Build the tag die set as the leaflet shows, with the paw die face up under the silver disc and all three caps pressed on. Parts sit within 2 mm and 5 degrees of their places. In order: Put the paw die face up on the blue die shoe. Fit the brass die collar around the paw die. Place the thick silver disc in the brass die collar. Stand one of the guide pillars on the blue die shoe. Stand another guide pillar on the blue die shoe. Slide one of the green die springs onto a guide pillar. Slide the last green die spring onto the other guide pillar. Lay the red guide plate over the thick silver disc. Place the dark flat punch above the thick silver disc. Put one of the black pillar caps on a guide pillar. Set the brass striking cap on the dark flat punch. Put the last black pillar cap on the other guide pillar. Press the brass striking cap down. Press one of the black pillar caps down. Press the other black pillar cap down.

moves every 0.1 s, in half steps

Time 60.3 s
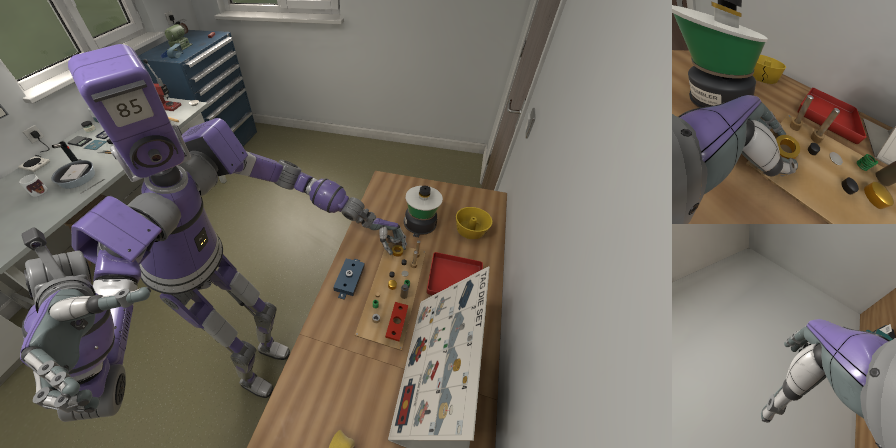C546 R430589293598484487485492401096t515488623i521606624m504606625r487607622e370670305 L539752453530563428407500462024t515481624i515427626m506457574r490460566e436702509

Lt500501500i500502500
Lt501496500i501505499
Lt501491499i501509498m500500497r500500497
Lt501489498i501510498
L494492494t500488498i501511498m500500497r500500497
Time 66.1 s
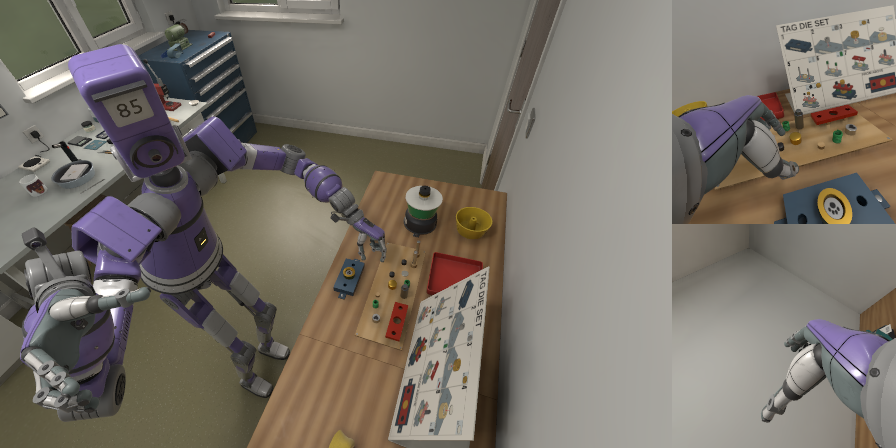C546 R430589293598484486485492401096t515488623i521606624m504606625r487607622e370670305 L515733429501589455406516531032t514486624i515421626m506456574r490460566e442690517

L543498495520528494500e547468473
L543498495522530493500
L543496495522530493500
L542498494520528494500
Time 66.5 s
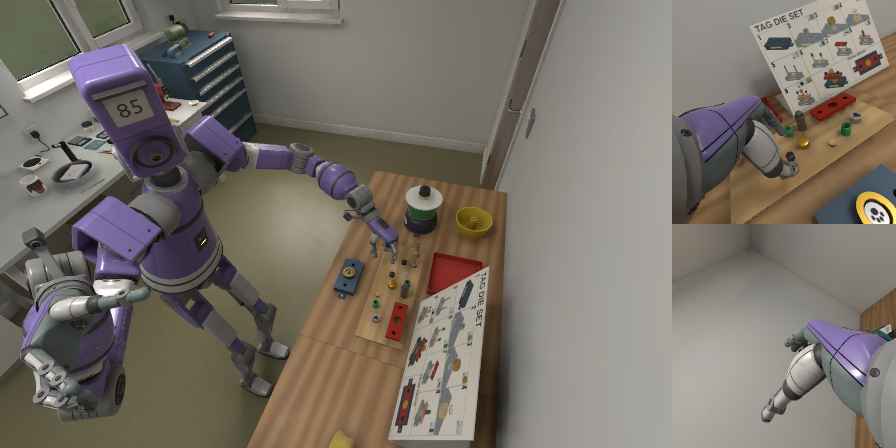C546 R430589293598484486485492401096t515488623i521606624m504606625r487607622e370670305 L525733429497595470416514553032t514486624i515421626m506456574r490460566e452684509

L542498494520528494500
L542498494522530493500
L544498494522530493500
L544500494522530493500
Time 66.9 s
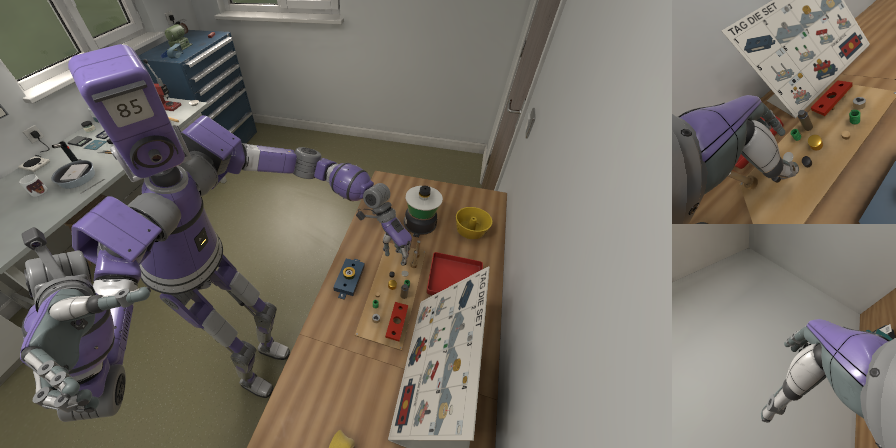C546 R430589293598484486485492401096t515488623i521606624m504606625r487607622e370670305 L534733428496599486431508572032t514486624i515421626m506456574r490460566e459682498

L544500494520528491500
L542498494519526492500
L534498496515522494500
L523498499509514496500
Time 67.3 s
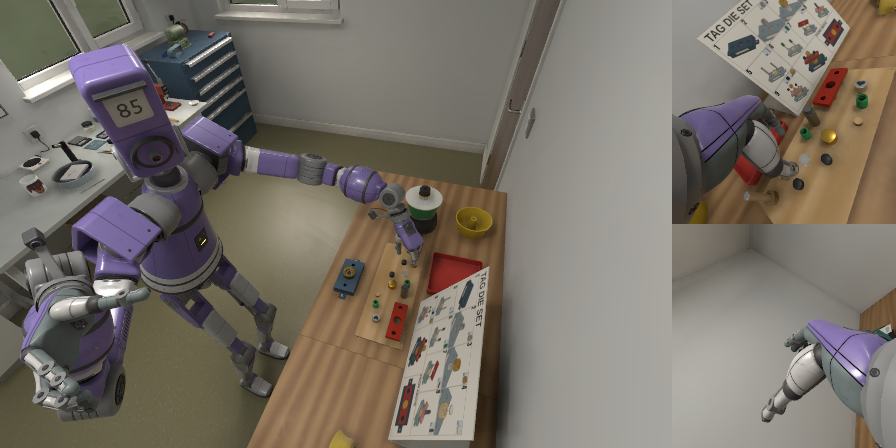C546 R430589292598484486485493401096t515488623i521606624m504606625r487607622e370670305 L542733427499600498445501584032t514486624i515421626m506456574r490460566e465677483

L512500499506506498500
hold
hold
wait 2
Lt501502500i500496500
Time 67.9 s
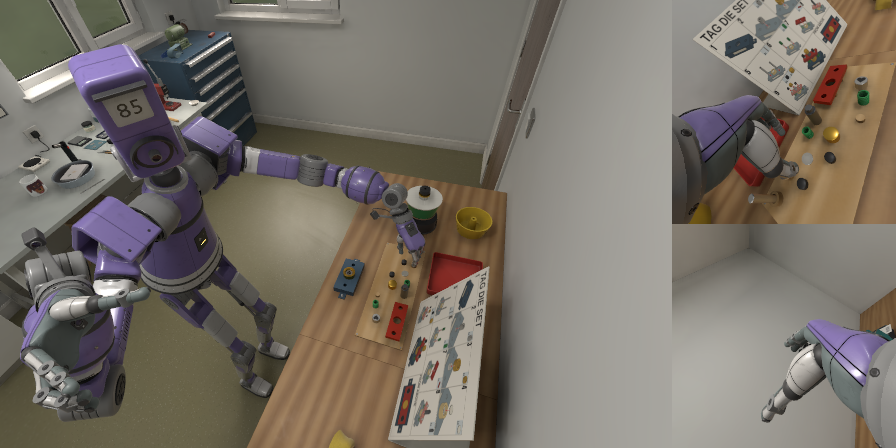C546 R430589293598484487485492401096t515488623i521606624m504606625r487607622e370670305 L543733427500600500446500584032t514486624i515421626m506456574r490460566e466676480

Lt501510501i500488501
Lt500519501i500480500
Lt500522499i500479498
Lt500516497
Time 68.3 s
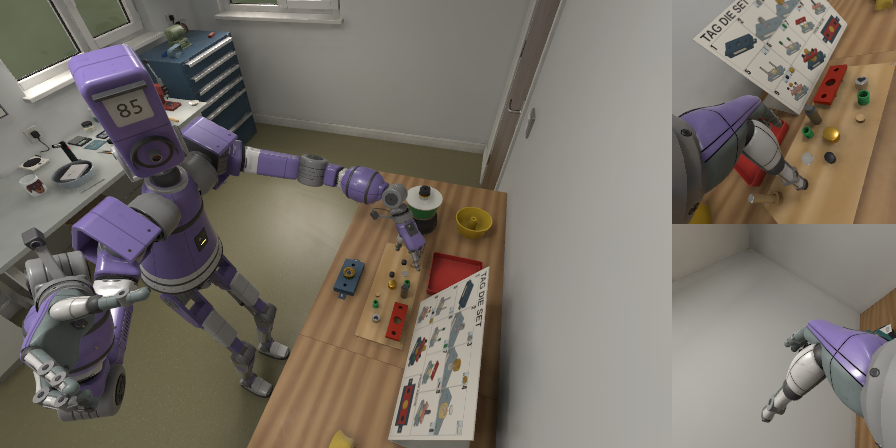C546 R430589293598484487485492401096t515488623i521606624m504606625r487607622e370670305 L543733427500600500446500584064t515507625i515398625m506456574r490460566e466676480

hold
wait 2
Lt500501500
hold
R500502500 L500502500
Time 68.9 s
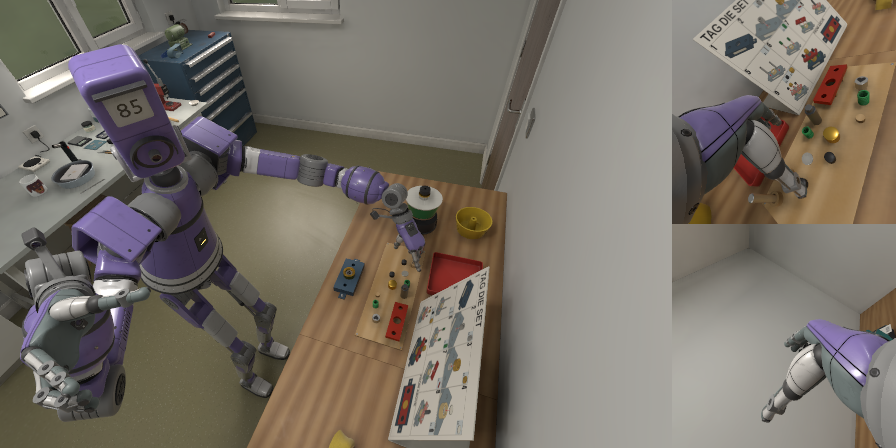C546 R430589293598484487485492401096t515488623i521606624m504606625r487607622e370670305 L543733428500600500446500584071t515513623i515397624m506456574r490460566e466676480

R506514498501500502500e532520505 L497518499e499524498
R511532495e572544510 L496540501499502503500e497562499
R512546497501500502500e589556510 L497554499e499590503
R503542501e587550507 L503544501e502592506
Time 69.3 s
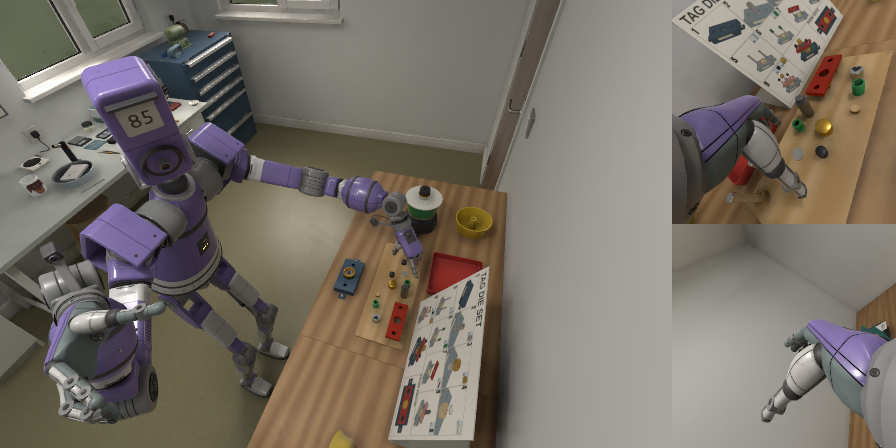C546 R432597292598486486485493401096t515488623i521606624m504606625r487607622e382679307 L542743427497600500447499585071t515512623i515397624m506456574r490460566e466688480

R489522505e575530507 L507514500501498497500e501570504
R486508505498500497500e568514515 L503500501501500497500e498546497
R489494502e545500513 L503488498499500496500e497518492
hold
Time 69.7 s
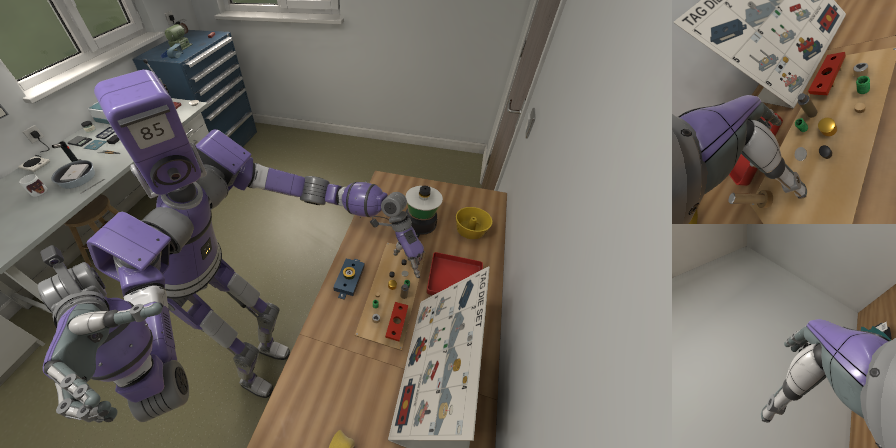C546 R429598293598483487485492401096t515488623i521606624m504606625r487607622e395682309 L543742428500600500446500584071t515512623i515397624m506456574r490460566e466699480

hold
R503504501
hold
hold
hold
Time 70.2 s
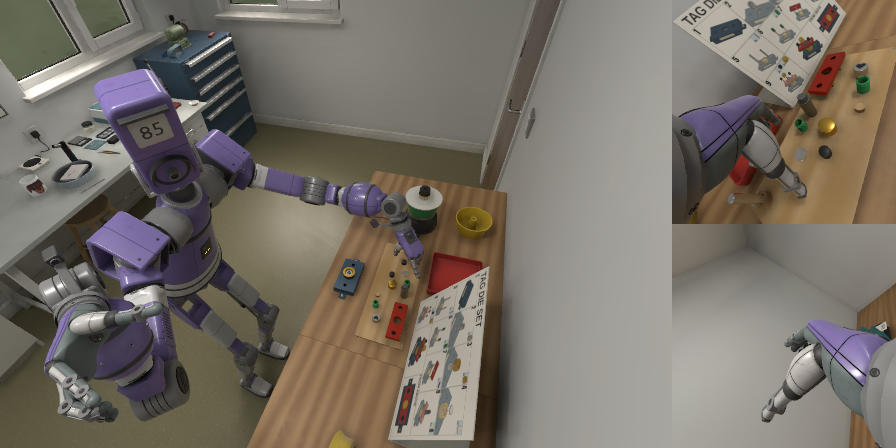C546 R430598293598484486485492401096t515488623i521606624m504606625r487607622e396682309 L543742427500600500446500584071t515512623i515397624m506456574r490460566e466699479

hold
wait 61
L500506500t500495501i500501500
L500512500500502500500t500488502i500507501
L499514498t500485501i500511501
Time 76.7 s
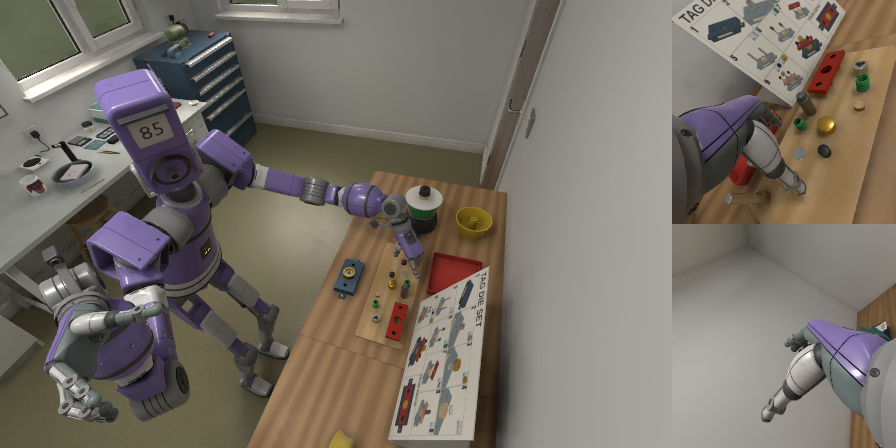C546 R430599293598484486485492401096t515488623i521606624m504606625r487607622e396682309 L543744428500600500447500585063t515507624i515402626m506456574r490460566e465699479

L499514498500502500500t500487496i500508499
L500514500t500489491
L500514500500502500500t500488483i500506490
L500514500t501490486i501511483
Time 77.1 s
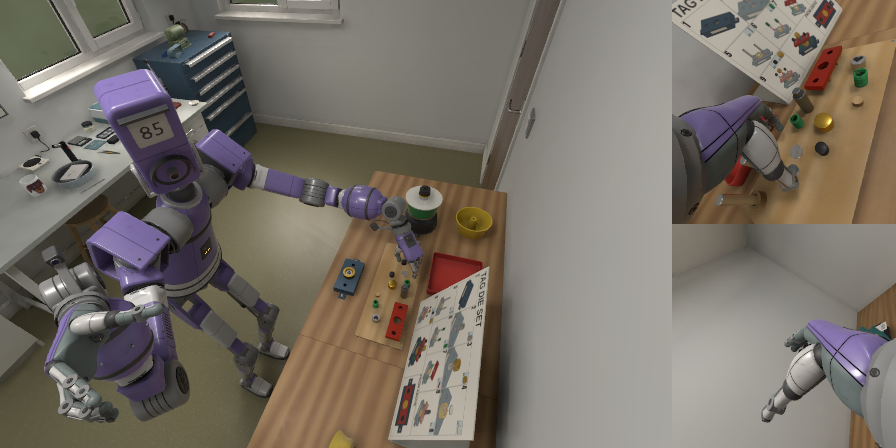C546 R430599293598484486485492401096t515488623i521606624m504606625r487607622e396682309 L543747427500600500448500585040t516489615i515412623m506456574r490460566e465700478

L500514500500502500500t501489491i501511484
L500514500t500497497i501510491
L499514498500502500500t500496499i500503498
L499514498i500504500
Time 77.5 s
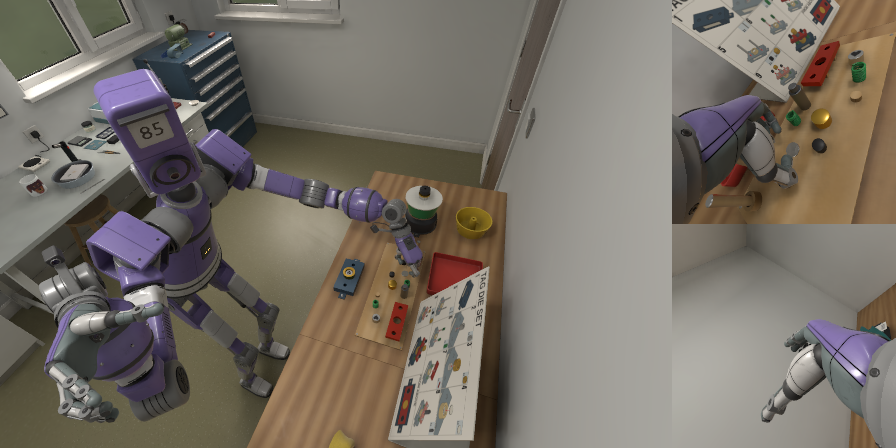C546 R430599293598484486485492401096t515488623i521606624m504606625r487607622e396682309 L543750427500600500449500586025t516481607i516426608m506456574r490460566e465700477

L500514500500502500500t500496499i500504498m500500499r500500499
L500520500t500501500i500502500m500500501r500500501
L500524500500502500500t500499500i500504499m500501500r499500500
L500526500t501492498i502509497m500500497r500499498
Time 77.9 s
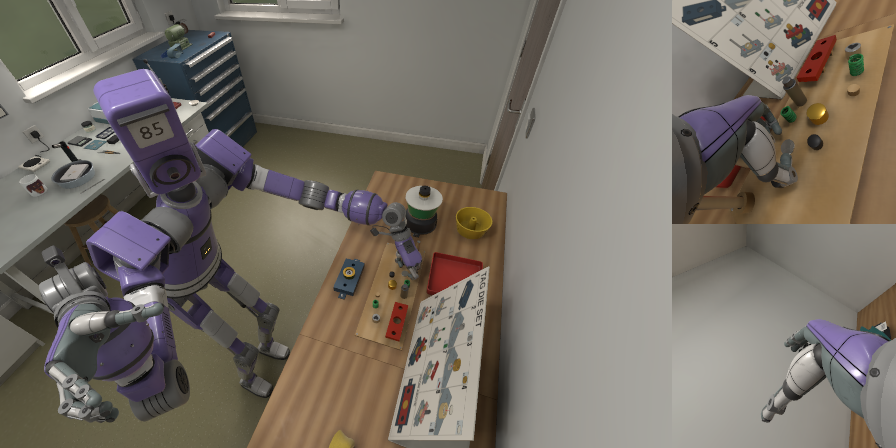C546 R430599293598484486485492401096t515488623i521606624m504606625r487607622e396682309 L543754427500600500450500587021t516479606i517429607m506456574r490460566e465701475

L500518500t501500500i500501500m499500500r500499500
L500510500t500502501i499496502m500500501r500500501
Lt500504501i499494502
hold
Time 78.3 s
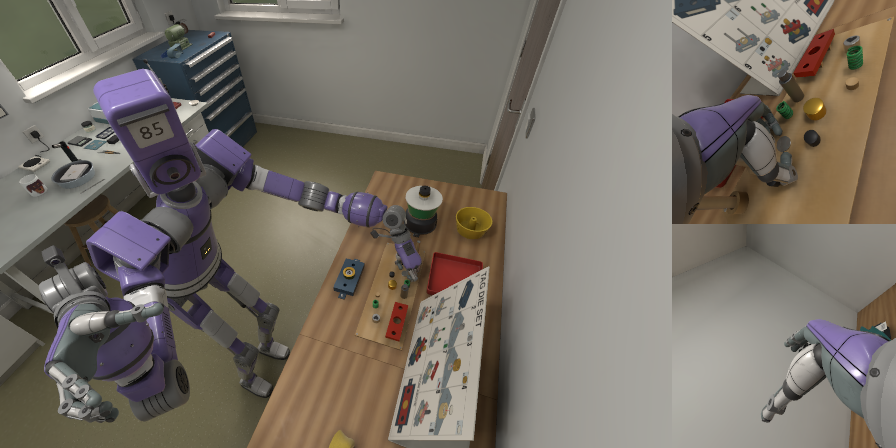C546 R430598293598484486485492401096t515488623i521606624m504606625r487607622e396682309 L543757427500600500451500587020t517478606i517430607m506457574r490460566e465701474

Li500497501
hold
Li499497501
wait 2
Lt500495500i500504501
hold
Li500505500
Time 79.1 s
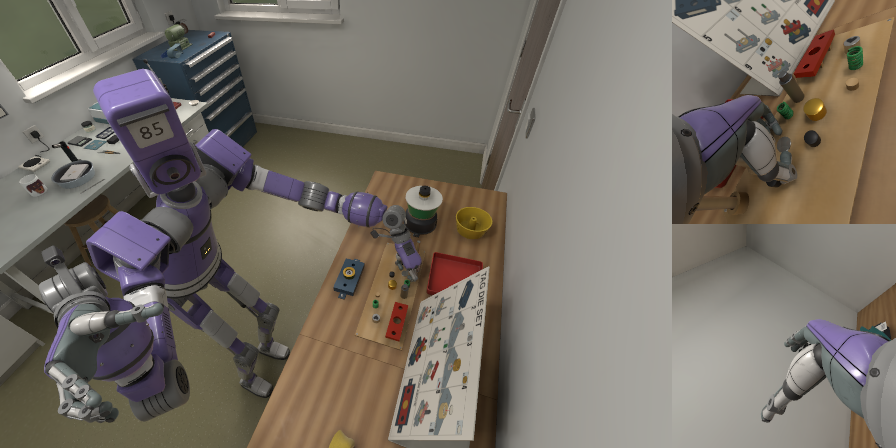C546 R430599293598484486485492401096t515488623i521606624m504606625r487607622e396682309 L543756427500600500451500587016t517475606i517431608m506457574r490460566e465701474

Li501505500
Lt500499500i500505500
Lt501498500i501504500
Lt501497500i501504500
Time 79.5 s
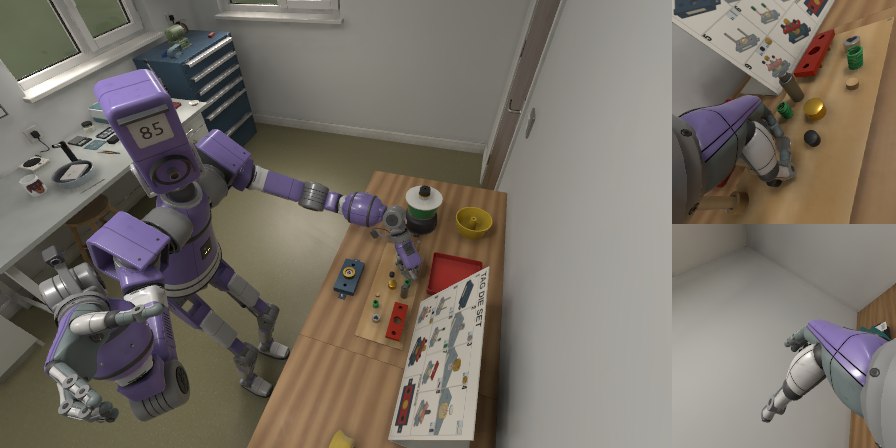C546 R430599293598484486485492401096t515488623i521606624m504606625r487607622e396682309 L543757427500600500451500587011t517472606i518436607m506457574r490460566e465701474

Lt500497500i500504501
Lt500500499i500501500
Lt500498498i500503498m500500498r500500498
L500500500t500497498m500500497r500500497
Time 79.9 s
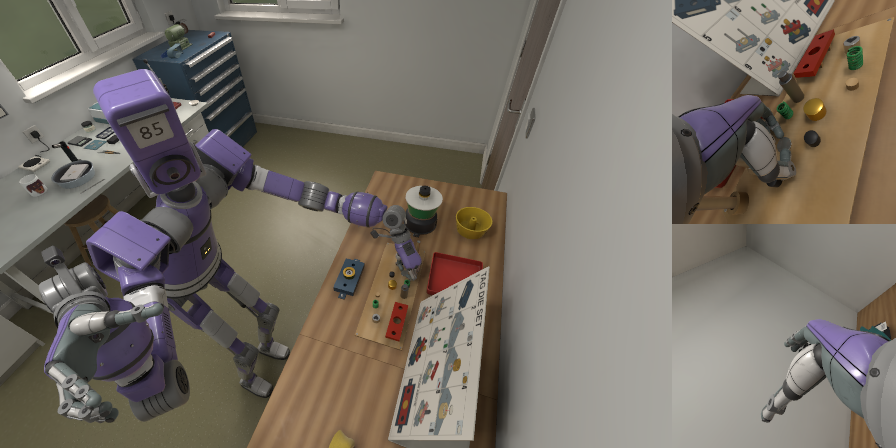C546 R430599293598484486485492401096t515488623i521606624m504606625r487607622e396682309 L543757427500600500451500587010t517472606i518437607m506457574r490460566e465701474

L500492500t500496499i500504499m500500497
L500484500m500500497r500500497
L500480500i501505498m500500497r500500497
L490478500500498500500m500500497
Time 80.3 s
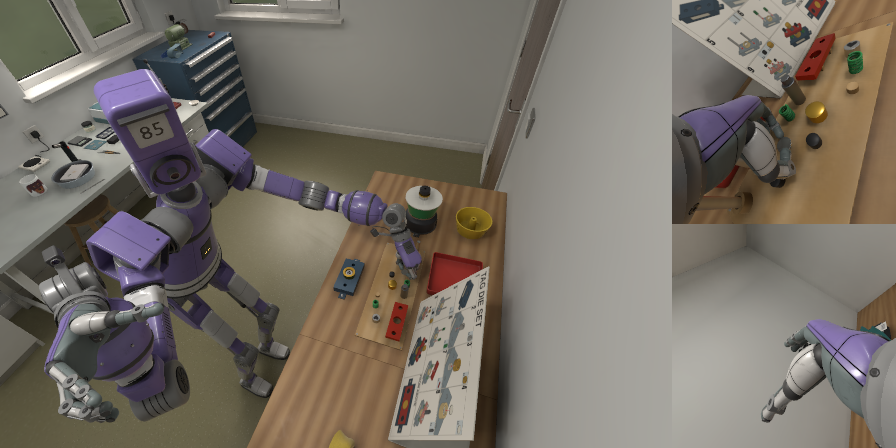C546 R430598293598484486485492401096t515488623i521606624m504606625r487607622e396682309 L543754427500600500451500587010t517471607i518436608m506457569r490459562e465701475

L471474500500494500500m500500497r500499497
L446474498500488500500
L421478498498482501500m500500497r500499498
L404480497499480503500
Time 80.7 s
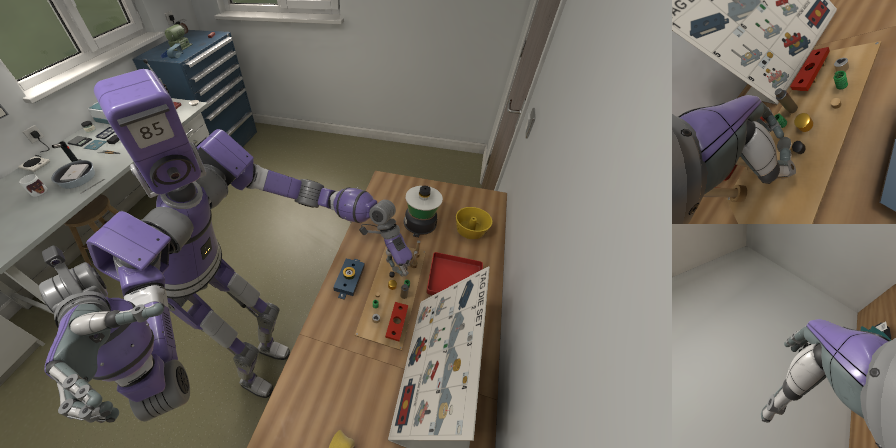C546 R430599293598484487485492401096t515488623i521606624m504606625r487607622e396682309 L532749427500600500443500582010t517471607i518437608m506457566r490458559e458707487

L400480495501478502500
L402482494500478500500m500499499r500499499
L403484496498478501500
L403486496498478501500
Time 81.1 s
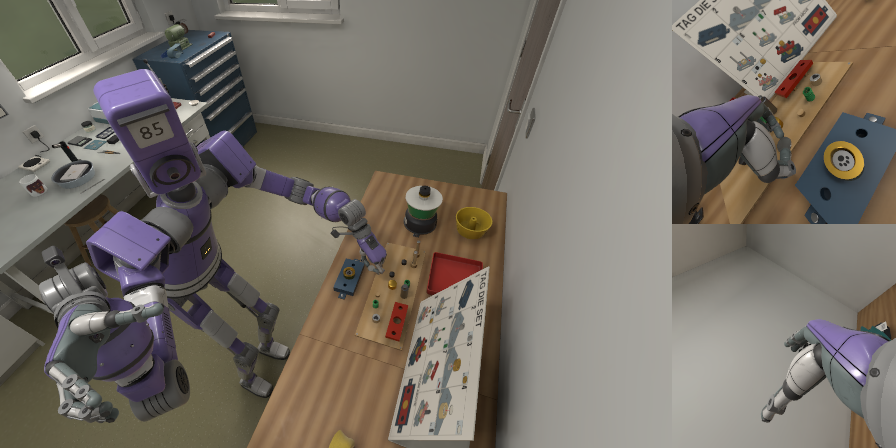C546 R430599293598484487485492401096t515488623i521606624m504606625r487607622e396682309 L511745426500600500430500572010t517471607i518437608m506456564r490457558e447714499

L407492495501480502500
L425500495501484502500
L450510498499488503500
L474512498
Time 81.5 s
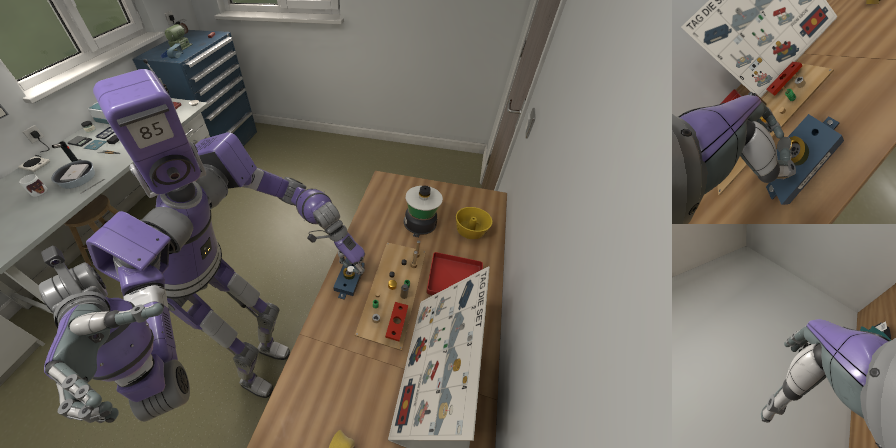C546 R430599293598484487485492401096t515488623i521606624m504606625r487607622e396682309 L495745426500600500422500562010t517471607i518437608m506456564r490457558e439718503

L492508498500498500500
L499502498
hold
hold
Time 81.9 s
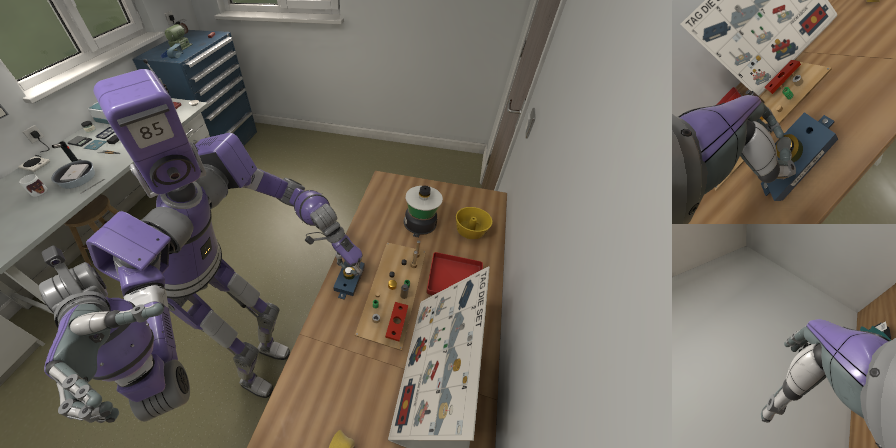C546 R430599293598484486485492401096t515488623i521606624m504606625r487607622e396682309 L493746425500600500421500561010t517471607i518437608m506456564r490457558e438719503

hold
L500504500
L500508500
L500510500
L500508500
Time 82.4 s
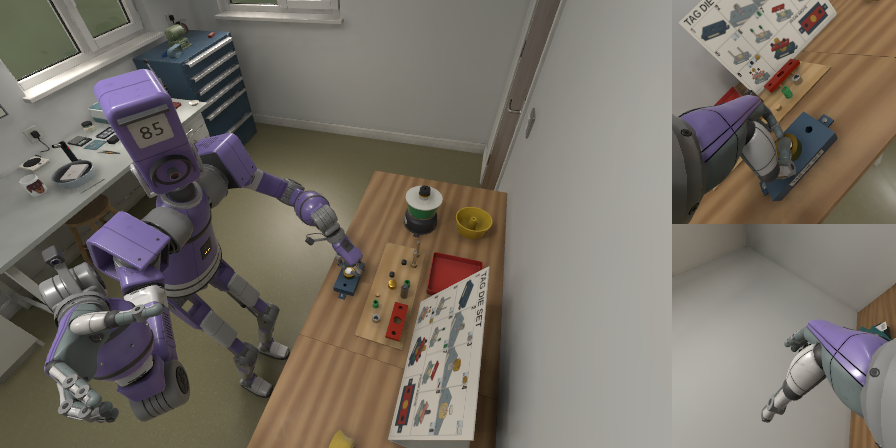C546 R430599293598484486485492401096t515488623i521606624m504606625r487607622e396682309 L493747425500600500421500562010t517471607i518437608m506456564r490457558e438719503

hold
L500502500
hold
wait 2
Lt500498499i500502499
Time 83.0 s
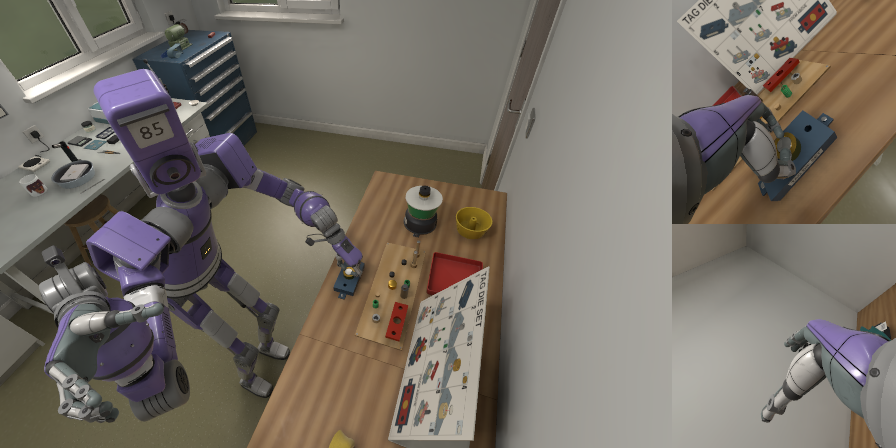C546 R430599293598484486485492401096t515488623i521606624m504606625r487607622e396682309 L493748425500600500421500562010t517471607i518437608m506456564r490457558e437719503

L500502500t500501500i500501500
Li500499500
Lt500502500i500498500
Lt500503500i500497500
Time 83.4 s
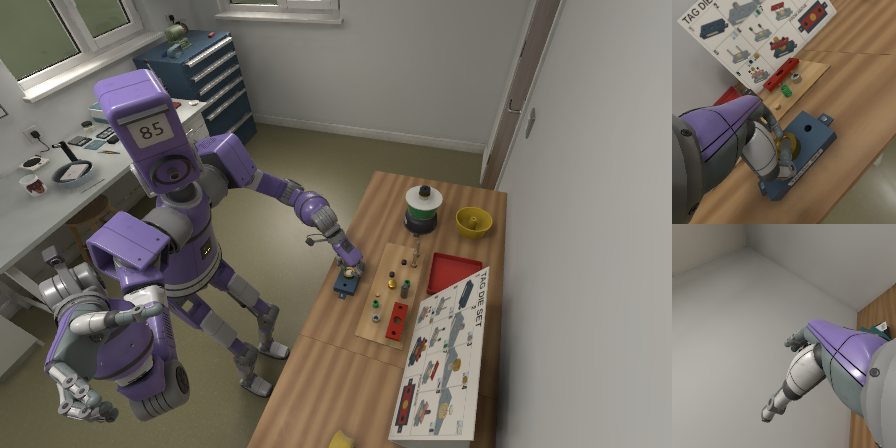C546 R430599293598484486485492401096t515488623i521606624m504606625r487607622e396682309 L493748425500600500421500562012t517473607i518436608m506456564r490457558e437719503

Lt500504500i500496500
Lt499505500i499493500m500501504r500501503
Li499493500m500500506r500501505
Lt500501500m500501507r500502506
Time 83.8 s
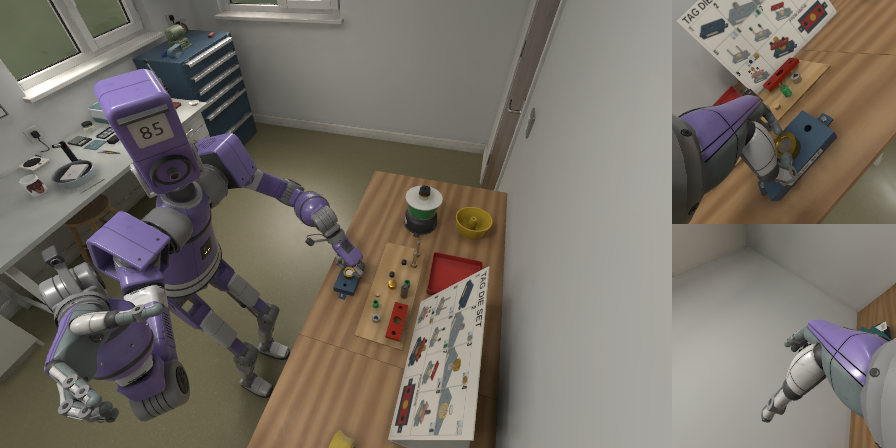C546 R430599293598484486485492401096t515488623i521606624m504606625r487607622e396682309 L493748425500600500421500562020t517478607i517429607m506456569r490458561e437719503

Li499497501m500500506r500501505
L507500503498496501500i499499501m500500504r500501504
L518496509493490500500t500498499i500502499r500500502
L530492516486484500500t500496499i501505499m500500498r500500498
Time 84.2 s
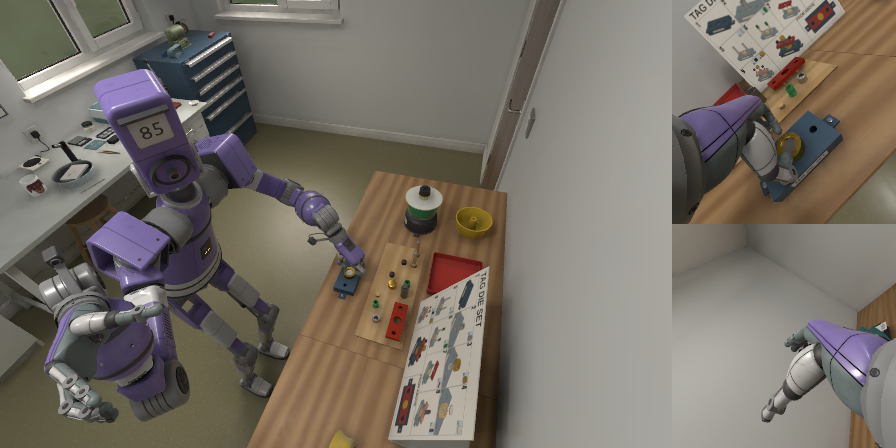C546 R430599293598484486485492401096t515488623i521606624m504606625r487607622e396682309 L496747426500600496418502557019t517476606i517428607m506456574r490460566e437719503

L542490523481478501500t500496499i501504499m500500497
L548490525478472500500t500501500i500500501m500500501r500500501
L550490527478470500500
L550490527477470498500
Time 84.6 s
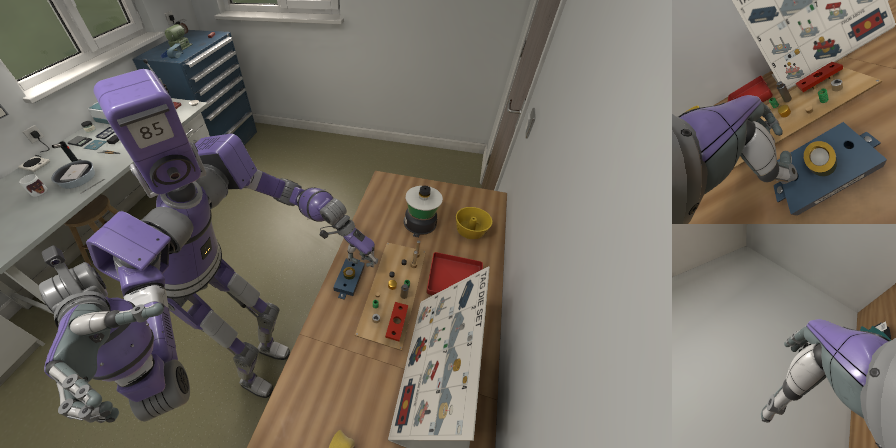C546 R430599293598484487485492401096t515488623i521606624m504606625r487607622e396682309 L506745431502598480408509539018t517476606i517430608m506456574r490460566e435720504

L548490525477470498500
L547490524478470500500
L547490524478470500500
L547490524477470498500
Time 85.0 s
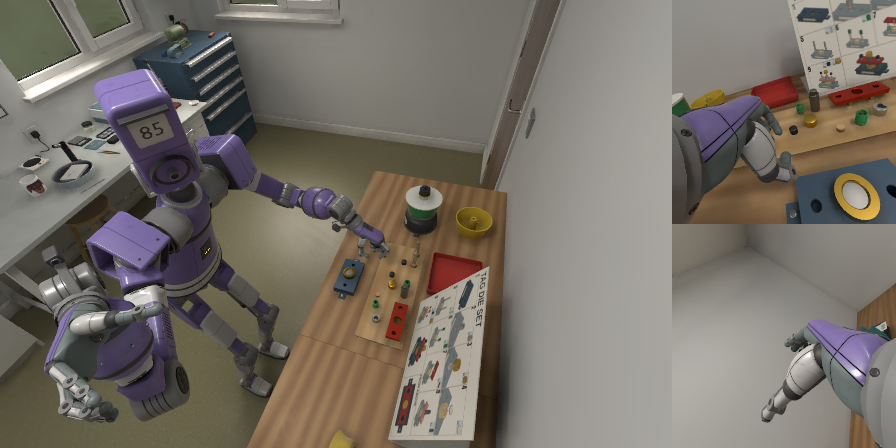C546 R430599293598484486485492401096t515488623i521606624m504606625r487607622e396682309 L517743436508593465402514515019t517477606i517429608m506456574r490459566e433722503

L546492525477470498500
L546492525476470500500
L545490523477470501500
L545490523478470500500
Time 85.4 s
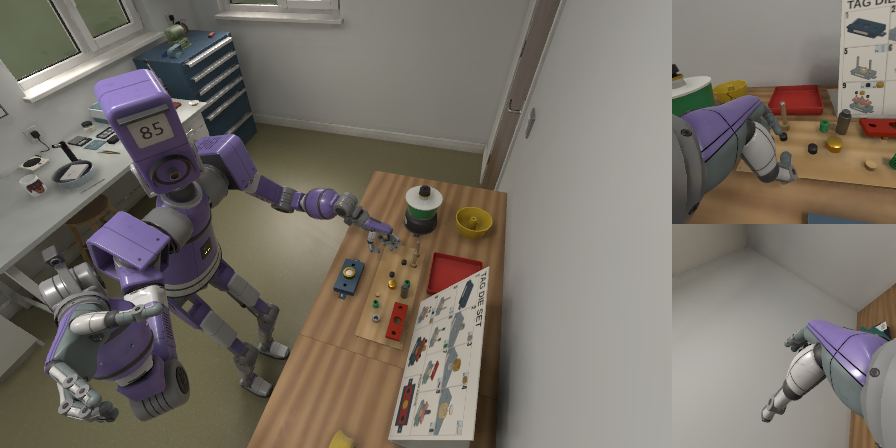C546 R430599293598484486485492401096t515488623i521606624m504606625r487607622e396682309 L527740441517586451401514490019t517477606i517429608m506456574r490459566e432725499

L545492523477470498500
L546492525477470498500
L546490522478470500500
L546490522478470500500
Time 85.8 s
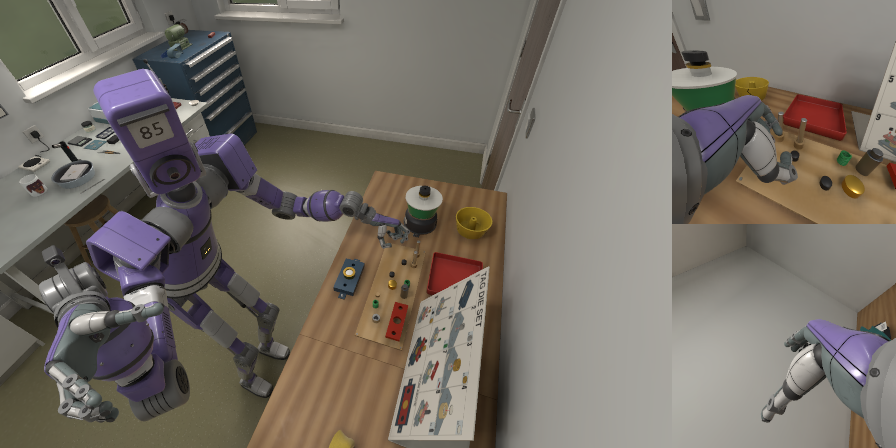C546 R430598293598484486485492401096t515488623i521606624m504606625r487607622e396682309 L538738446529576442406510466019t517477606i517429608m506456574r490459566e433727492

L547492524478470500500
L547490524478470500500
L547490524478470500500
L542492520482474498500
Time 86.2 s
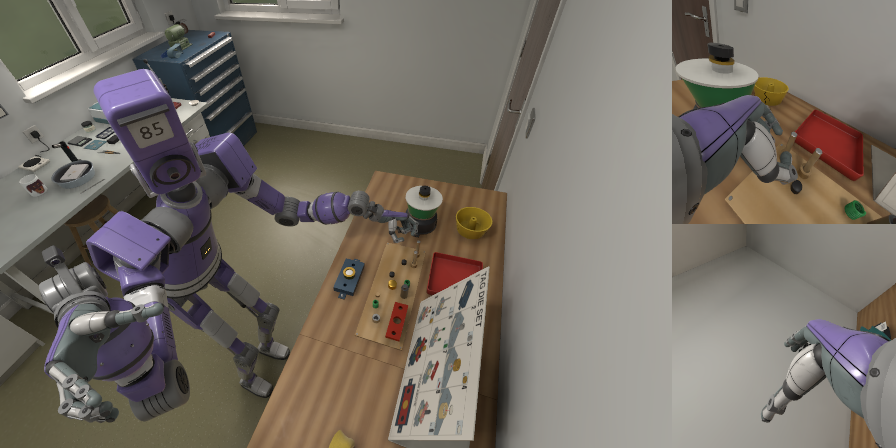C546 R430599293598484486485492401096t515488623i521606624m504606625r487607622e396682309 L549735451542566438416502446019t517477606i517429608m506456574r490459566e437727484

L531496513487480499500
L517498508493488500500
hold
hold
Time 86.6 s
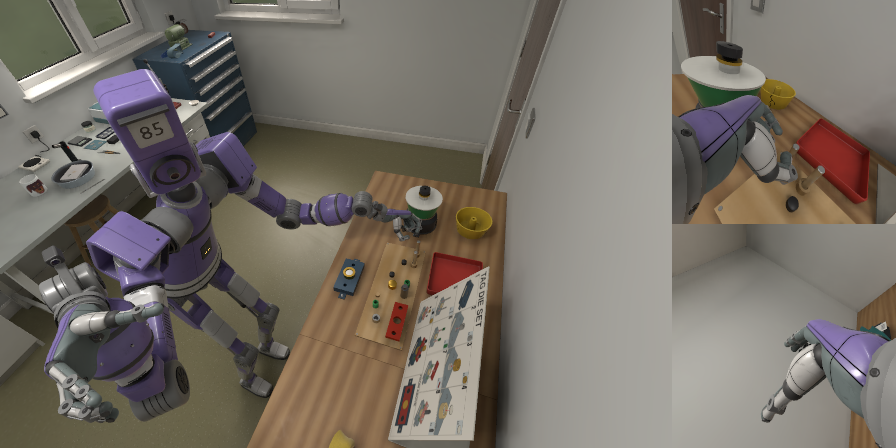C546 R430599293598484486485492401096t515488623i521606624m504606625r487607622e396682309 L552735452547563438420499440019t517477606i517429608m506456574r490459566e439727480

L500500500500500500500
hold
Lt500500501i500499501
Lt501505508i499493509
Lt502516516i497480516
Lt499527516i498474514
Lt497528508i500476505
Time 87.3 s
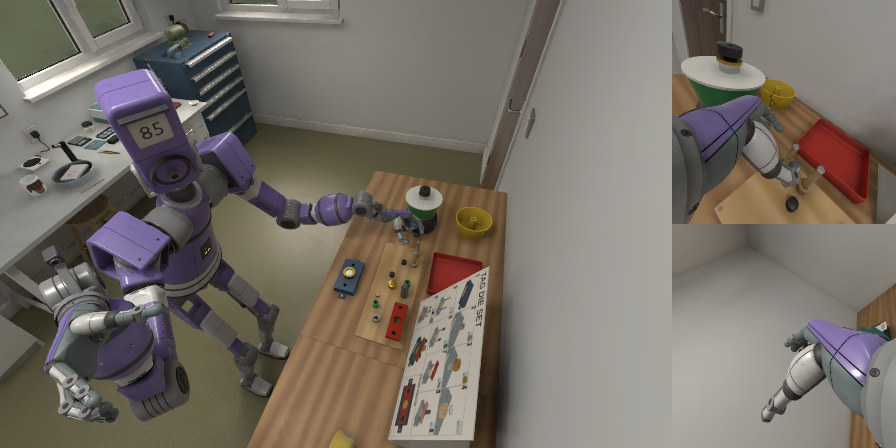C546 R430599293598484486485492401096t515488623i521606624m504606625r487607622e396682309 L552735452547563438420500440045t518493622i514408624m506456574r490459566e439727480

Lt498519501
Lt499509499
Li500498500
hold
Li500499500
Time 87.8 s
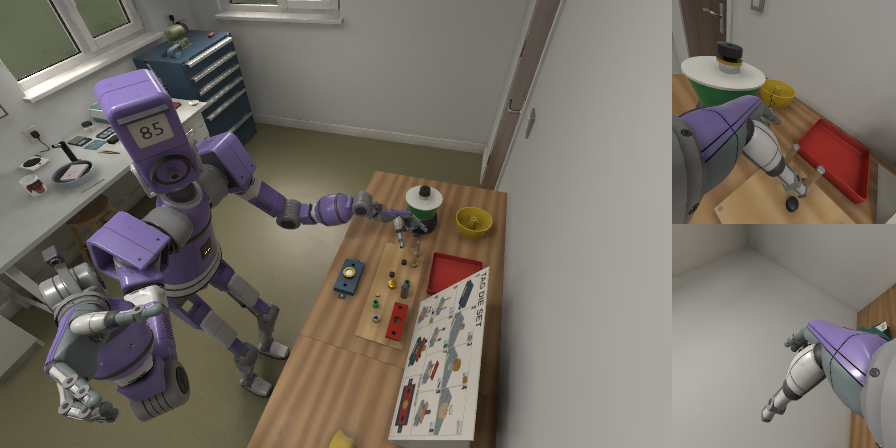C546 R430599293598484486485492401096t515488623i521606624m504606625r487607622e396682309 L552735452546563438420500440071t515512623i515394624m506456574r490459566e439727480

hold
Lt500496501i500510501
L501502502t500490501i500511502
L501506502t500489501i500511501
L502506499t500487500i500510500
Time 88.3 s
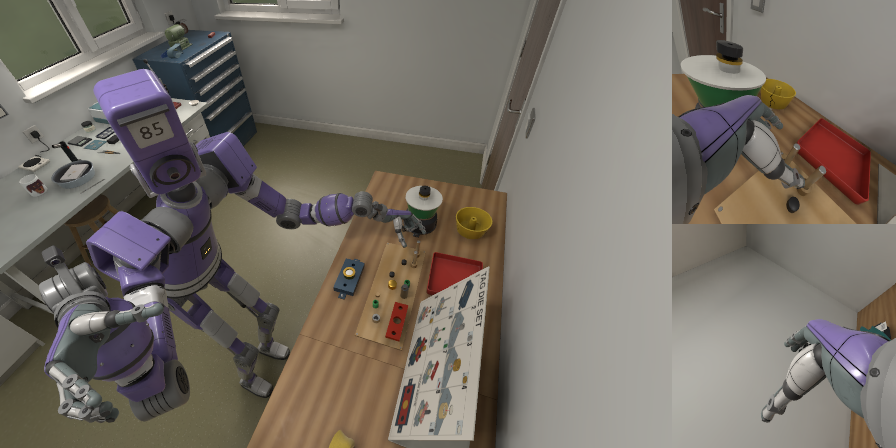C546 R430599293598484486485492401096t515488623i521606624m504606625r487607622e396682309 L552736452547563438420500440054t516501624i515407626m506456574r490459566e439727480

L501506497t500488500i500511500
L501506497t500488500i500511500
L502506499t500488500i500512500
L502506499t500489500i500512500
